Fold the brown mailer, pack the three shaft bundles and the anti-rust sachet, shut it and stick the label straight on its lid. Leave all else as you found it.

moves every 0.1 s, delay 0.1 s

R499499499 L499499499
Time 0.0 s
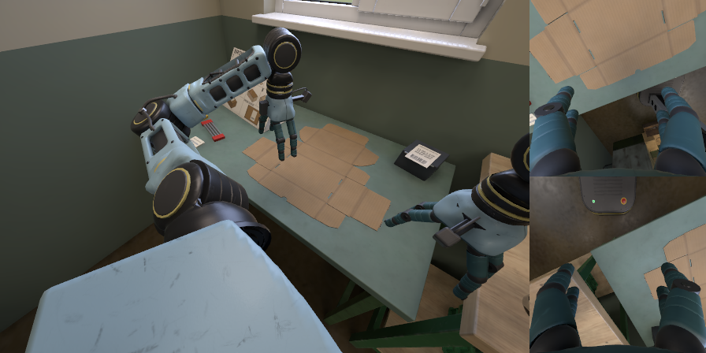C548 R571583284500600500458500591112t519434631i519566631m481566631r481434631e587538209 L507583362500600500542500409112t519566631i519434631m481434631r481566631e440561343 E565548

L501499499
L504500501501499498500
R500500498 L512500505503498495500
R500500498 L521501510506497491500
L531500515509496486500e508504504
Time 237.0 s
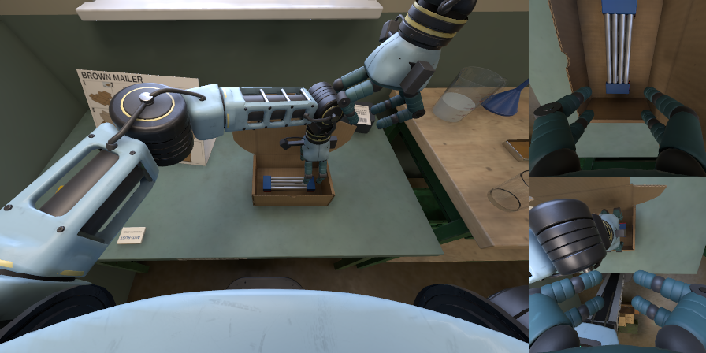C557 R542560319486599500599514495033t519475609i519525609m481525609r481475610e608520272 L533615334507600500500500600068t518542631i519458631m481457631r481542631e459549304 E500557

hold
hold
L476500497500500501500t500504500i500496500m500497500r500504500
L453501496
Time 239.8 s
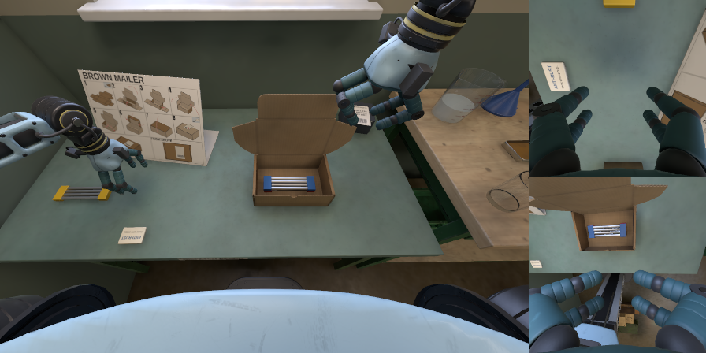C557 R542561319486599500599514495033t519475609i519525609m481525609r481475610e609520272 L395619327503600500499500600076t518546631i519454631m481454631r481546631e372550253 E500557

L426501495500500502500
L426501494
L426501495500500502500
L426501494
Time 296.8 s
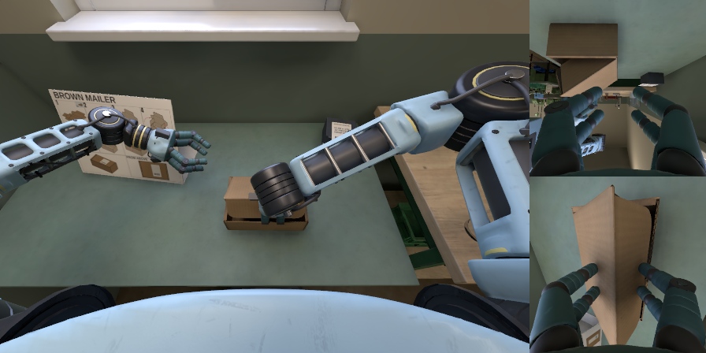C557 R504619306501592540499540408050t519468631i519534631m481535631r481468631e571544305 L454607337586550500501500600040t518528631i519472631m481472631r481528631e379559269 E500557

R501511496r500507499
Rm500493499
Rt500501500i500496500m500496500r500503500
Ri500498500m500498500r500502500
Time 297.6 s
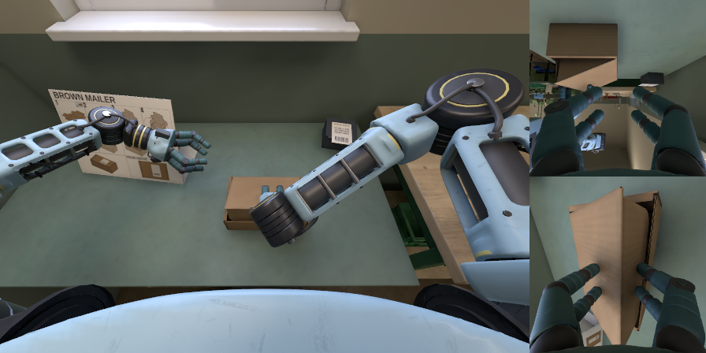C557 R504623304501588547499547412048t518469631i519533631m481533631r481469631e569546306 L454607336586550500501500600040t518528631i519472631m481472631r481528631e379558268 E500557

Rt500499500i500499499m500499500
Ri500499499m500499500
hold
Ri500498500m500498500r500501500
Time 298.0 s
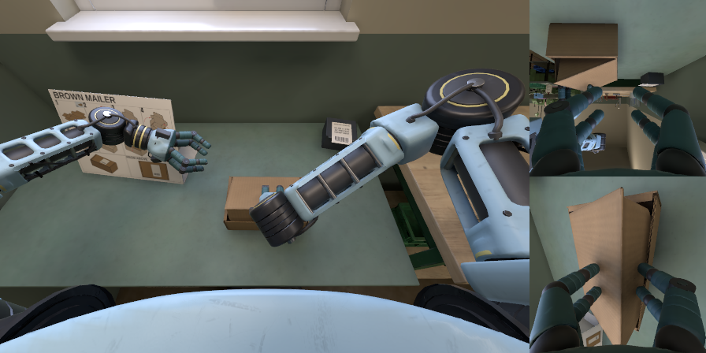C557 R504623304501588547499547412050t518468631i519534631m481534631r481468631e569546306 L454607336586550500501500600040t518528631i519472631m481472631r481528631e379559268 E500557

Rt500502500i500496500m500496500r500502500
Rr500503500
R501499499499500500500
R501497492494500500500t500501500i500497500m500497500r500501500
R501495487489500500500t500500501i500498500m500498500
R501497486484500500500i500499500m500499500r500501500
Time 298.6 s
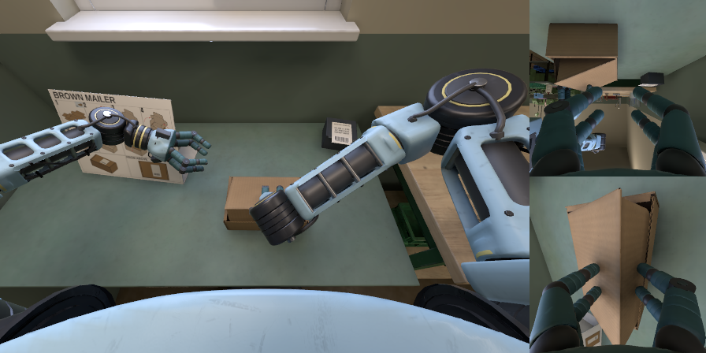C557 R504622302501591540499540409048t518467631i519532631m481532631r481467631e570546305 L454607336586550499501500600040t518528631i519472631m481472631r481528631e379559268 E500557

R501499487480500500500r500501500e514502497
R501503490478500500500t500501499i500501500m500501500r500501500e515503497 Le501497503
R501506493478500501500
R501510495481500501500
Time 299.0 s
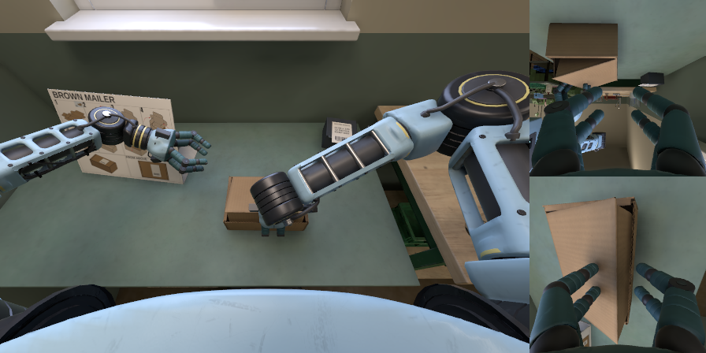C557 R504623299501598521499521402049t518467631i519532631m481532631r481466631e574546304 L454607336587550500501500600040t518528631i519472631m481472631r481528631e378558268 E500557

R501514496484500501500t500503500i500498500m500498500r500504500
R501517496488500501500t500504500i500495500m500495500r500507499
R501517496491500500500
Rt500501500i500497500m500497500r500504500
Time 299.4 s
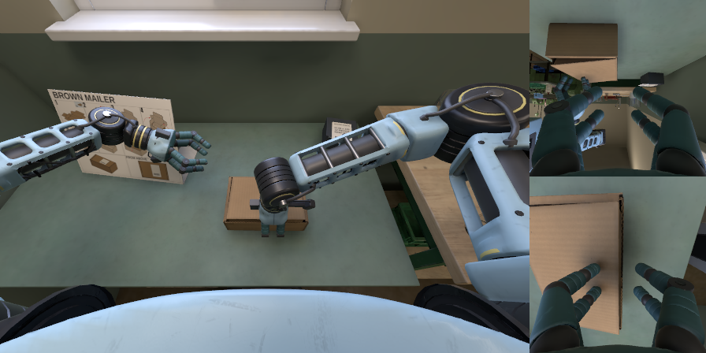C557 R504628297500600506499506400043t518470631i519529631m481529631r481470631e576551304 L454607336586550500501500600040t518528631i519472631m481472631r481528631e378557268 E500557

R501506498i500500499m500500499r500501500
Rt500499500i500501500m500501500r500499500
Rt500497500i500504500m500504500r500496500
hold
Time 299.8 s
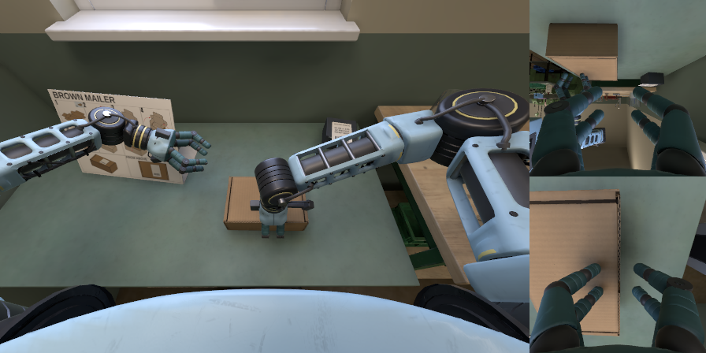C557 R504629297501600504499504400044t518469631i519529631m481530631r481470631e576552304 L454607336586550500501500600040t518528631i519472631m481472631r481528631e378557268 E500557

Rr500495500
hold
Rr500497501
Rr500499501
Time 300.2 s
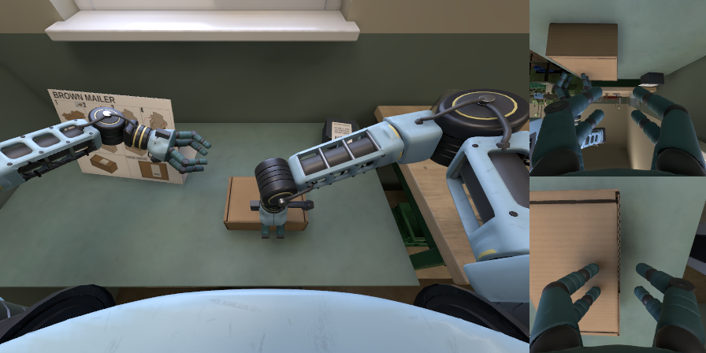C557 R504629297501600504499504400048t518468631i519532631m481532631r481466631e576552304 L454607336586550500501500600040t518528631i519472631m481472631r481528631e378558268 E500557

Rr500501500
R502501500r500501500
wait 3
R501486499
R501471499
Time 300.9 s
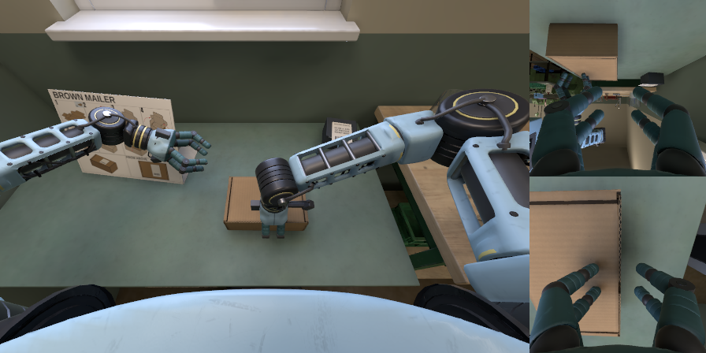C557 R504629297501600504499504400048t518468631i519532631m481532631r481467631e576551304 L454607336586550499501500600040t518528631i519472631m481472631r481528631e378557268 E500557

R500458499
R501457498
R501468498
hold
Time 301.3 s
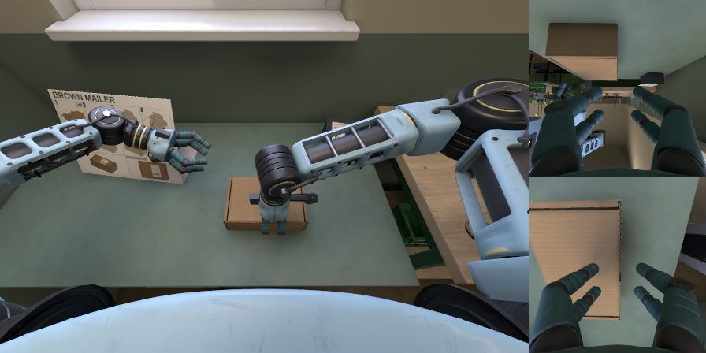C557 R504616297500600504499504400048t518467631i519532631m481532631r481467631e578545303 L454607336586550499501500600040t518528631i519472631m481472631r481528631e378558268 E500557

hold
hold
hold
hold
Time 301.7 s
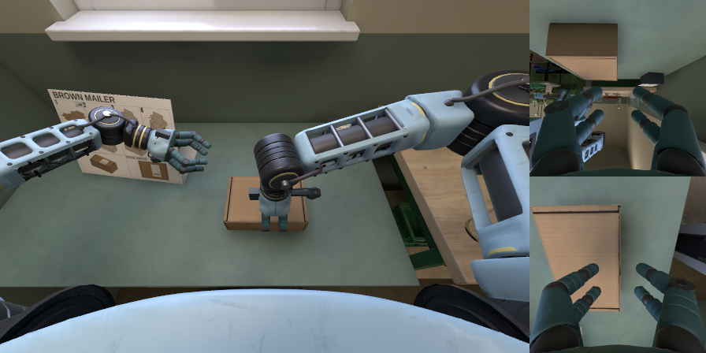C557 R504615297501600504499504400048t518467631i519532631m481532631r481467631e578545303 L454607336586550499501500600040t518528631i519472631m481472631r481528631e378557268 E500557

B496506505
B488516513
L499499498 B479528522
L495499496500500499500 B471537530
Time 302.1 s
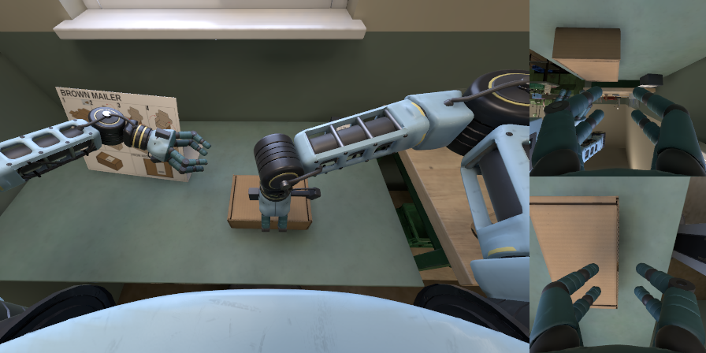C558 R503615296500600503499503400048t518467631i519532631m481532631r481467631e576544301 L453607335586551499501500600040t518528631i519472631m481472631r481528631e376557266 E500557

L495499496 B465545536
B462549539
B461550540
B462548539
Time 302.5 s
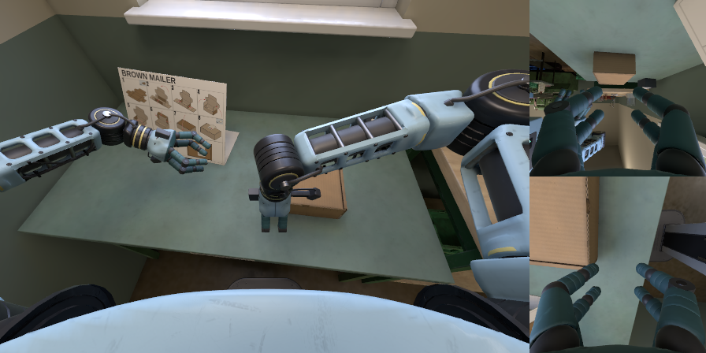C557 R504614297501600504499504400048t518467631i519532631m481532631r481467631e579545303 L454607336587550499501500600040t518528631i519472631m481472631r481528631e379558268 E500557

B466544536
B472537530
B479527522
B488516512
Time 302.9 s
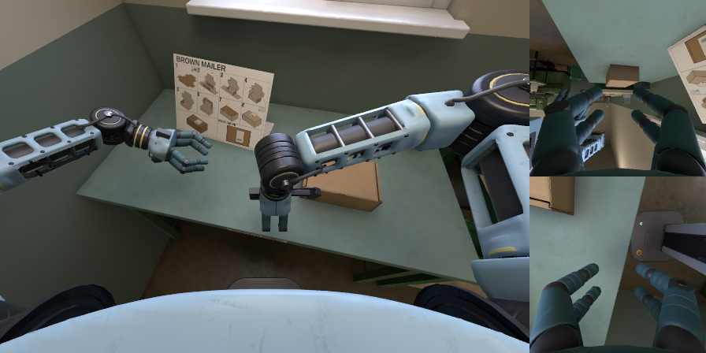C557 R505614298501600504499504400048t518467631i519532631m481532631r481467631e580545304 L455607337587550499501500600040t518528631i519472631m481472631r481528631e381558270 E500557

R504500501
hold
hold
hold
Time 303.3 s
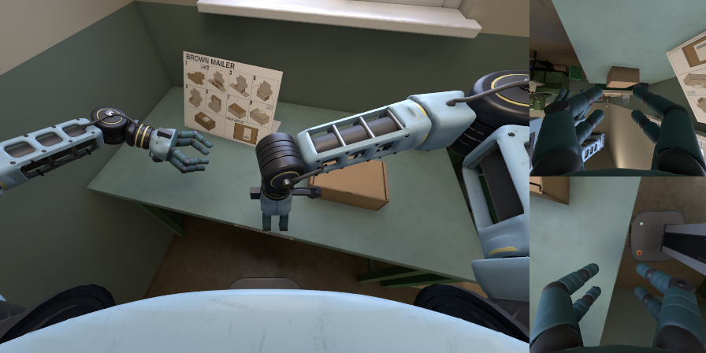C557 R504615297500600503499503400048t518467631i519532631m481532631r481467631e578545302 L454607336586550499501500600040t518528631i519472631m481472631r481528631e378558268 E500557

hold
hold
hold
hold
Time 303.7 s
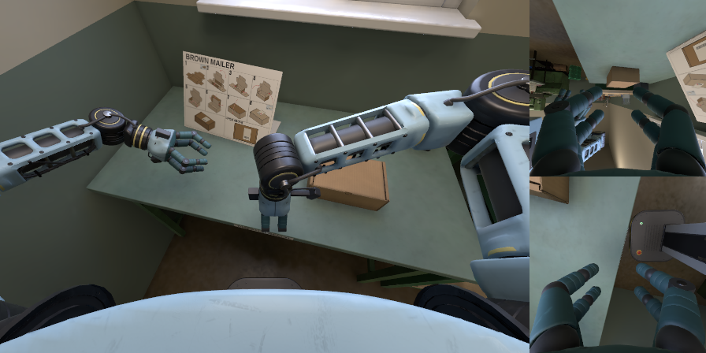C557 R504614297501600504499504400048t518467631i519532631m481532631r481467631e578545303 L454607336587550499501500600040t518528631i519472631m481472631r481528631e379558269 E500557

R521501509504502500500t500505500i500496500m500496500r500505500
R540502517508503500500i500495500
R556503524511504499500t500505500m500496500r500505500
R563503527511505499500t500501500i500499500m500499500r500501500
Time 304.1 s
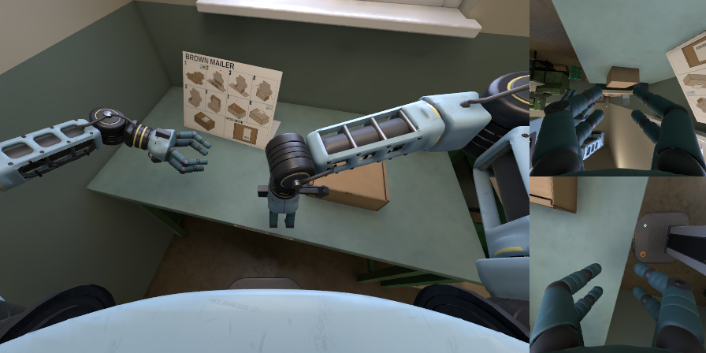C557 R513615302501599510497510401040t518472631i519528631m481529631r481471631e588544299 L454607336587550499501500600040t518528631i519472631m481472631r481528631e379558268 E500557

R564503528512505499500t500506499i500491499m500491499r500510498
R564504529512506499500t500502500i500498500m500497500r500503500
R564504529512506498500t500506499i500491498m500491498r500510498e549501457
R564504529512506498500t500499501i500502501m500501501r500498501e545502454
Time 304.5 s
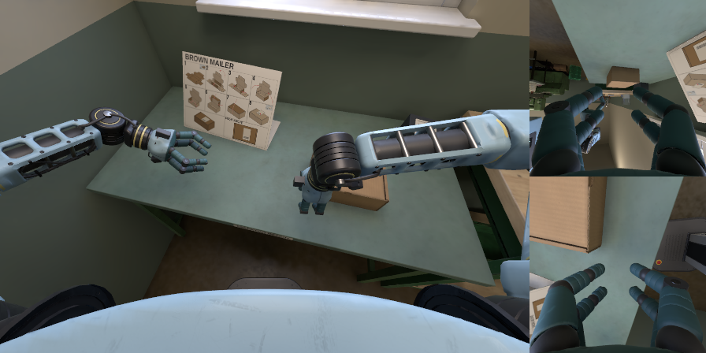C557 R533616312502597522491523403031t518476630i519523630m481523630r481477630e605545287 L454607336587550499501500600040t518528631i519472631m481472631r481528631e378558269 E500557

R564503528512506498500
R564503528512505498500
R564503528512505497500
R564504528512506497500m500501500
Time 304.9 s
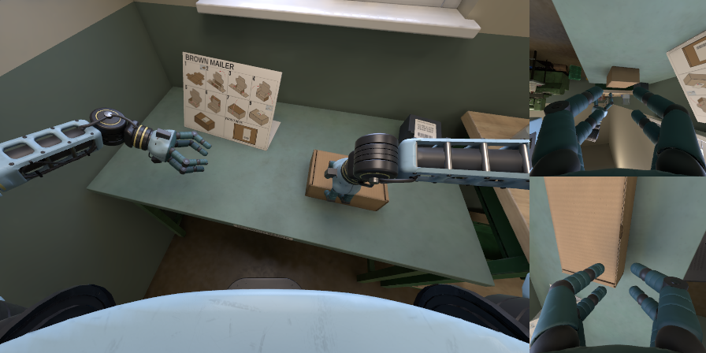C557 R553618321505594534486535407034t518475631i519525631m481525631r481475631e617547271 L454607336587550499501500600040t518528631i519472631m481472631r481528631e378558269 E500557

R564504528512506496500
R564504529512506496500
R564503528512506497500
R564503528513506497500
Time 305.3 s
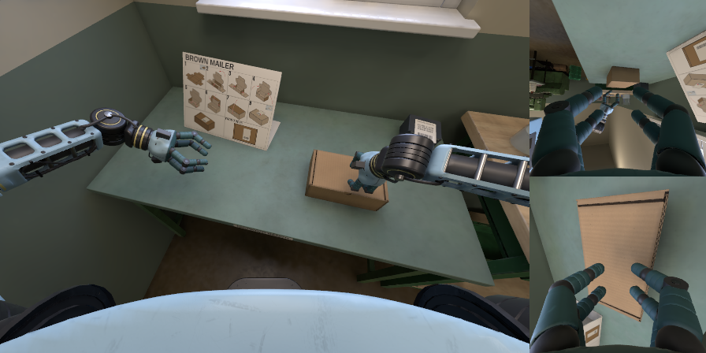C557 R573619331510589545481546413035t518475631i519526631m481525631r481475631e623550257 L454607336587550499501500600040t518528631i519472631m481472631r481528631e378558269 E500557

R565503528513506497500
R565504528513506496500
R565504528512506496500
R564503529512506496500
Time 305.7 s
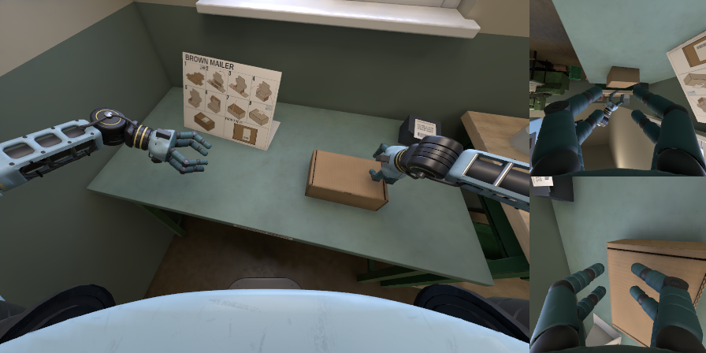C557 R594620341516581556477558422035t518475631i519526631m481525631r481475631e625552249 L454607336587550499501500600040t518528631i519472631m481472631r481528631e378558269 E500557

R564503529512506496500
R564503529512506495500
R564503528512506495500
R563503528512506495500
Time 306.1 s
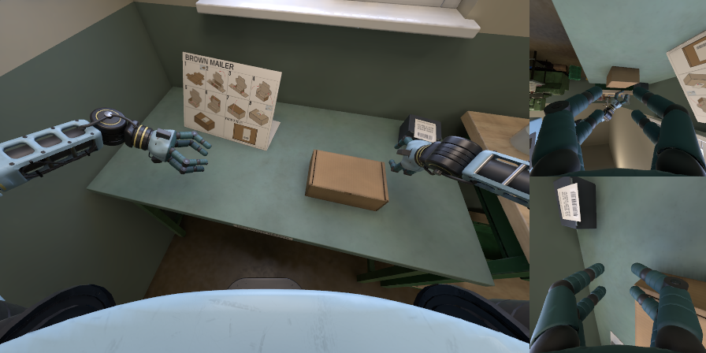C557 R614622351523573564476568431035t518475631i519526631m481525631r481475631e625553248 L454607336587550499501500600040t518528631i519472631m481472631r481528631e378558269 E500557

R563503528511506495500
R563503529511505495500
R563503528511505495500
R559503527511505496500
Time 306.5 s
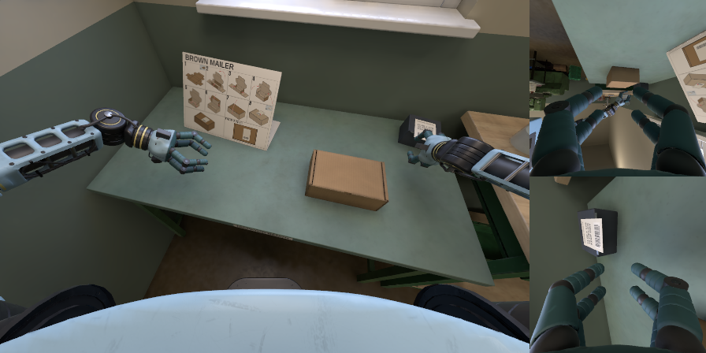C557 R635623360530564571475577441035t518475631i519526631m481525631r481475631e624554253 L454607336587550499501500600040t518528631i519472631m481472631r481528631e378558269 E500557

R543501519509504497500
hold
hold
hold
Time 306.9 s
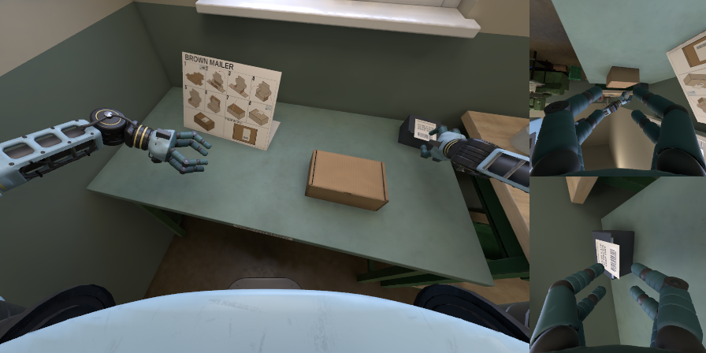C557 R646623365534558574476582448035t518475631i519526631m481525631r481475631e623555256 L454607336586550499501500600040t518528631i519472631m481472631r481528631e378558269 E500557

hold
hold
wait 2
R499499499
hold
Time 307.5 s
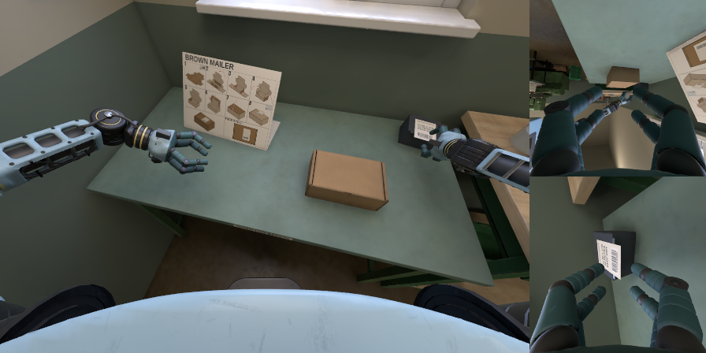C557 R646623365534557574476582448035t518475631i519526631m481525631r481475631e623555257 L454607336587550499501500600040t518528631i519472631m481472631r481528631e378558269 E500557

hold
R503506509e495499516
R507512518500501500500
R510516524
R510516523
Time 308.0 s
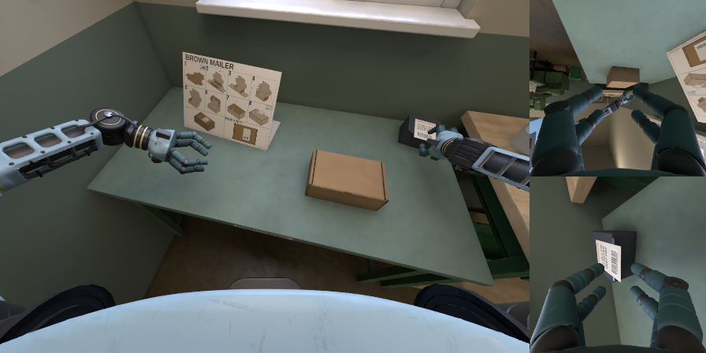C557 R648626370535557574475582448035t518475631i519526631m481525631r481475631e621556263 L454607336587550499501500600040t518528631i519472631m481472631r481528631e378558269 E500557

R509514520
R508512517
R507512515e486517522 L499499498
R506511514e486518520
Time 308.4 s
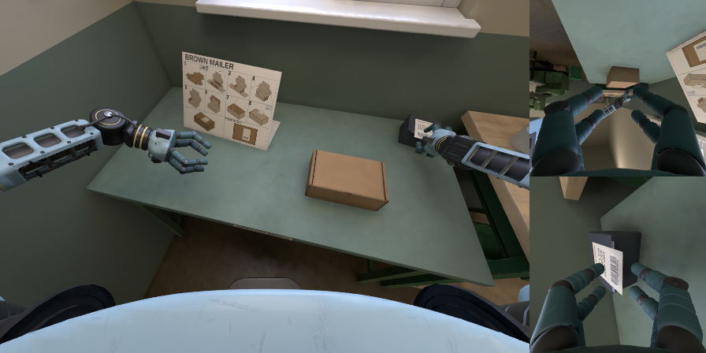C557 R651631376535557574475582448035t518475631i519526631m481525631r481475631e616559272 L454607336586550499501500600040t518528631i519472631m481472631r481528631e378558269 E500557

R504508509
hold
hold
R500499499
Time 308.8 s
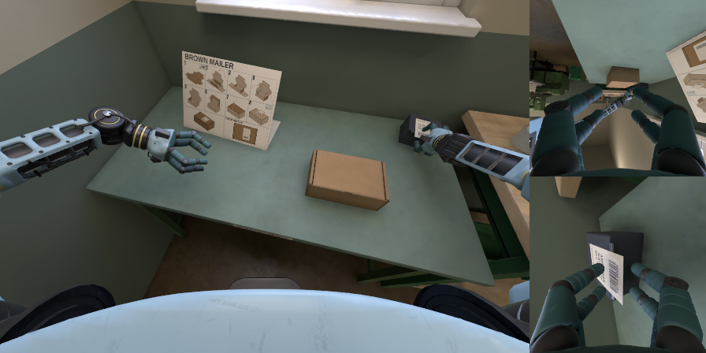C557 R652633379535557574475582448035t518475631i519526631m481525631r481475631e614562274 L454607336587550499501500600040t518528631i519472631m481472631r481528631e378557268 E500557

hold
hold
hold
Rt500506500i500494500m500495500r500505500
R499499499
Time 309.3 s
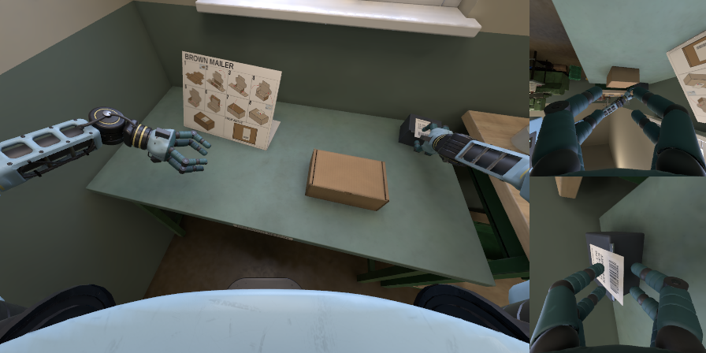C557 R652633379535557574475582448029t518478631i519523631m481523631r481477631e614562275 L454607336587550499501500600040t518528631i519472631m481472631r481528631e378557268 E500557

Rt500506500i500494500m500495500r500505500
Rt500506500i500494500m500495500r500505500
Rt500506500i500494500m500495500r500505500
Rt500506500i500494500m500495500r500505500
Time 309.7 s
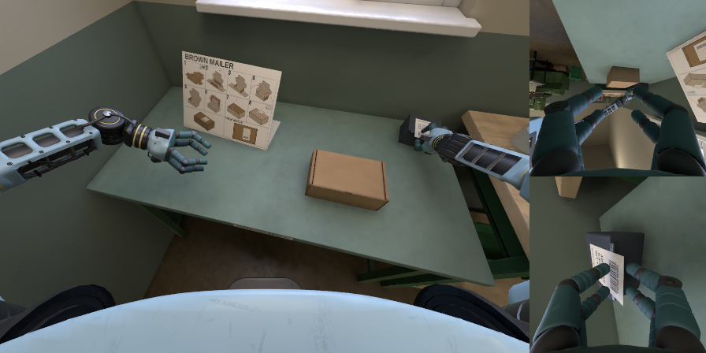C557 R652633379535557574475582448016t518484631i519517631m481518631r481482631e614562275 L454607336587550499501500600040t518528631i519472631m481472631r481528631e378558268 E500557

Rt500506500i500494500m500495500r500505500
Rt500506500i500494500m500495500r500505500
Rt500506500i500494500m500495500r500505500
Rt500506500i500494500m500495500r500505500
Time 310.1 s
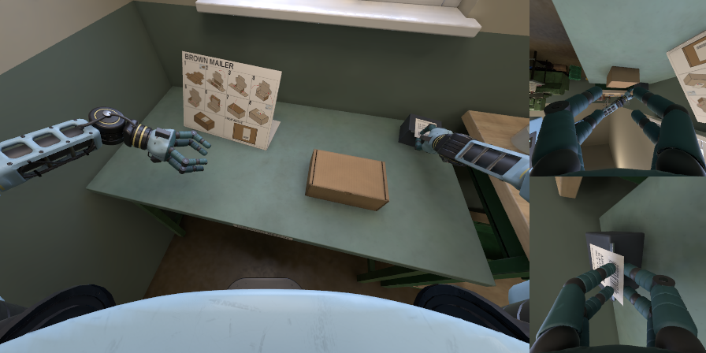C557 R652633379535557574475582448003t518492632i519510632m481512631r481488631e614562275 L454607336587550499501500600040t518528631i519472631m481472631r481528631e378558268 E500557

Rt500501500i500499500m500495500r500505500
Rt500500499m500495500r500505500
Rm500499500r500505500
Rt500507498i500492497m500496498r500504498
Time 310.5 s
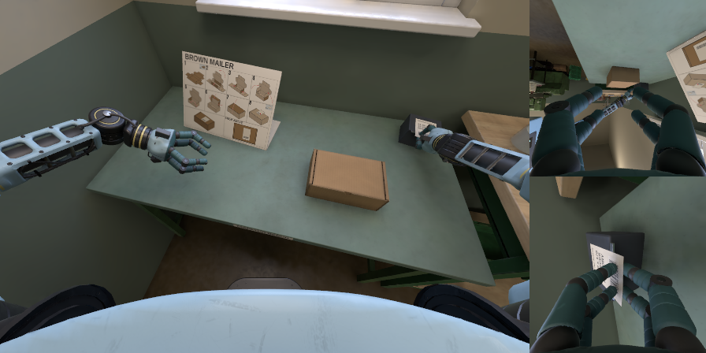C557 R652633379535557574475582448002t518492632i519510632m481509632r481492632e614562275 L454607336587550499501500600040t518528631i519472631m481472631r481528631e378558268 E500557

Rt500510496i500487495m500491495r500508495
Rt500511495i500484493m500486493r500512493
Ri500486493
Rt500510496i500487494m500489495r500510496
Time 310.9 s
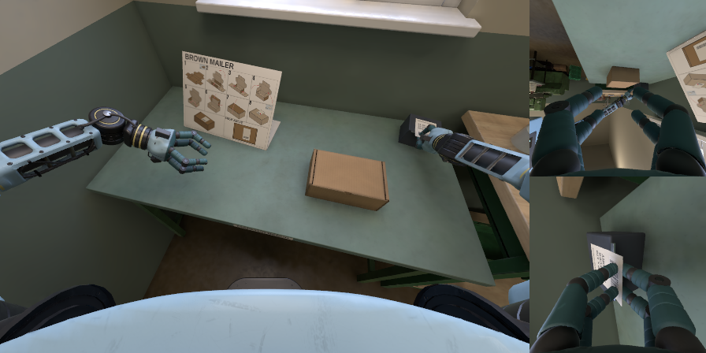C557 R652632379535557574475582448000t518494631i519507631m481507630r481494630e614562275 L454607336587550499501500600040t518528631i519472631m481472631r481528631e378558269 E500557

hold
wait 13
R499497497
R497490494
R497481492
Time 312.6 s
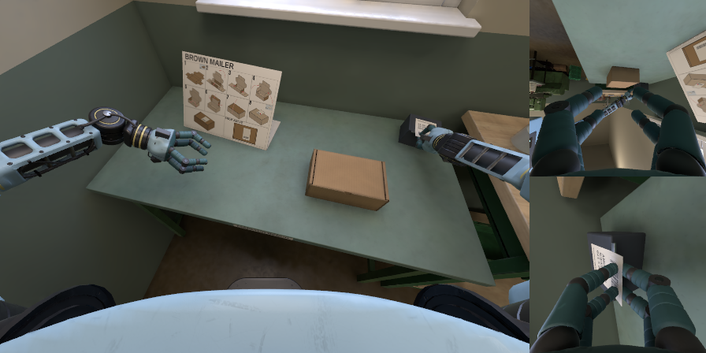C557 R652632379535557574475582448000t518494631i519507631m481507630r481494630e614561274 L454607336587550499501500600040t518528631i519472631m481472631r481528631e378558268 E500557

R496471491
R495462490
R496457492
R496454494
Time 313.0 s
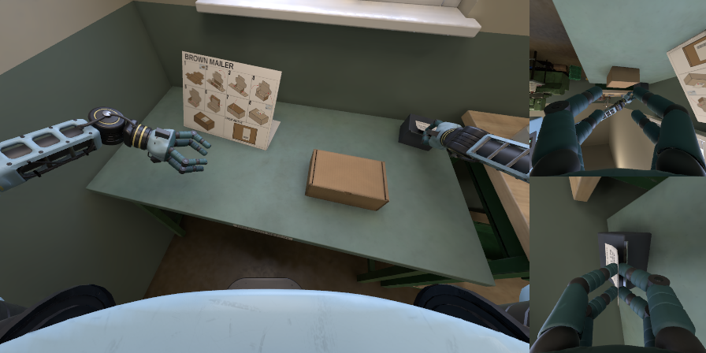C557 R651621377535557574475582449000t518495631i519506631m481506630r481494630e619556268 L454607336587550499501500600040t518528631i519472631m481472631r481528631e378558269 E500557

R497453495
R486459493499498500500
R465472489499497500500e509490481
R445484485499496500500e507494482
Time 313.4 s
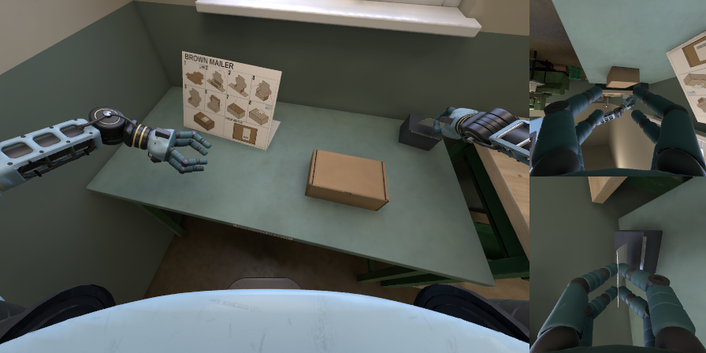C557 R647608374534558574476582447000t518495631i519506631m481506630r481494630e621551261 L454607336587550499501500600040t518528631i519472631m481472631r481528631e378558268 E500557

R433491483499495501500e505497485
R429494483498495501500e504498489
R427495483498494501500
R427496483498494501500
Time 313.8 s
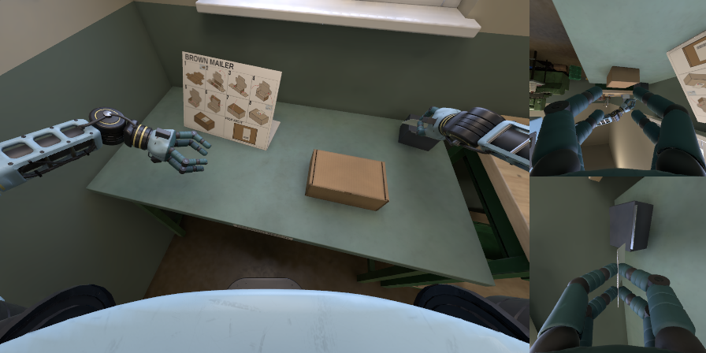C557 R622606369530560575479580444000t518495631i519506631m481506630r481494630e623550257 L454607336587550499501500600040t518528631i519472631m481472631r481528631e378558269 E500557

R427496482498494501500
R427496482498495502500
R427496482498495501500
R427496482498495501500e494495519 Le501500502
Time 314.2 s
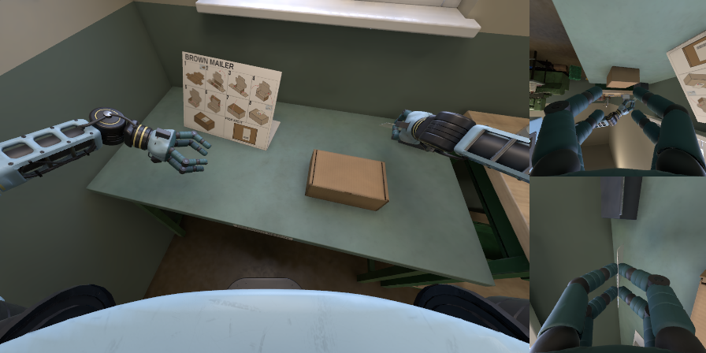C557 R602605364526561575481579442000t518495631i519506631m481506630r481494630e623550258 L454607336587550499501500600040t518528631i519472631m481472631r481528631e378558269 E500557

R427496483498494501500
R428496482498494501500
R428496482498494501500
R428496482498495501500e482494536
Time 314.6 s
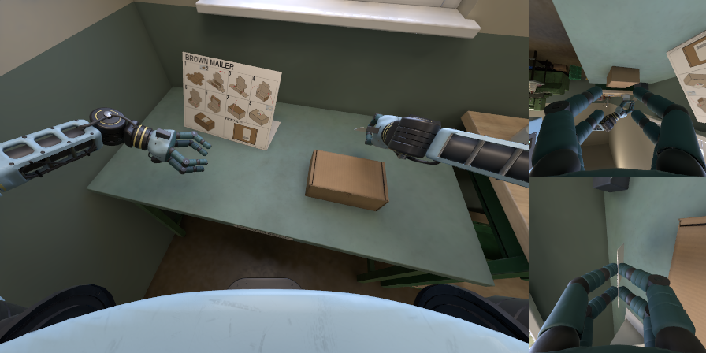C557 R576604358520563575484578439000t518495631i519506631m481506630r481494630e620549265 L454607336587550499501500600040t518528631i519472631m481472631r481528631e378558269 E500557

R427496482498495501500e476493542
R428496482498495501500e473492543
R428496482497494501500
R428496482497494501500
